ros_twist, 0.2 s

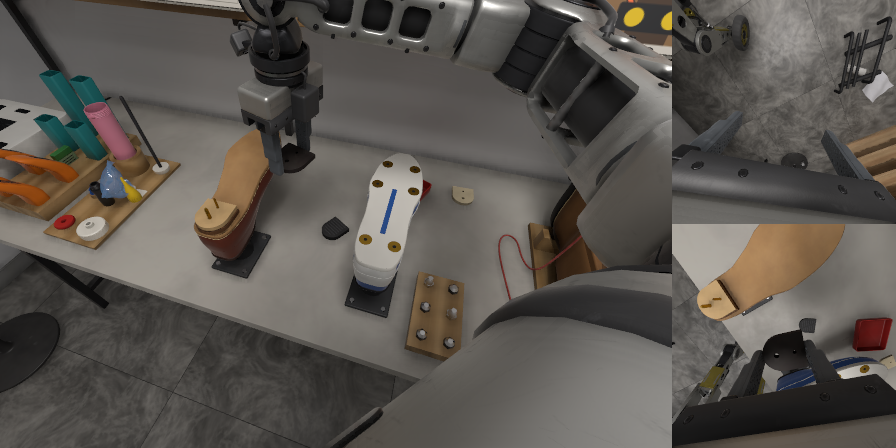R 463 -178 1016, 3 2 -100, 43 -90 -1, 56. L 199 538 918, 0 0 -100, 0 100 0, 110. Base. Head -32 50. Camera 105 -40 1305, 54 -33 -77, -52 -85 0

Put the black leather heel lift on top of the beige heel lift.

right_twist: {linear: {x: 0.144, y: 0.161, z: -0.049}, angular: {x: -0.03, y: 0.02, z: 0.62}}
right_gripper: {position: 0.046}
left_twist: {linear: {x: 0.000, y: 0.000, z: 0.000}, angular: {x: 0.00, y: 0.00, z: 0.00}}
left_gripper: {position: 0.110}
cmd_vel: {linear: {x: 0.000, y: 0.000}, angular: {z: 0.00}}
head: {pan: 0.00, tilt: 0.00}
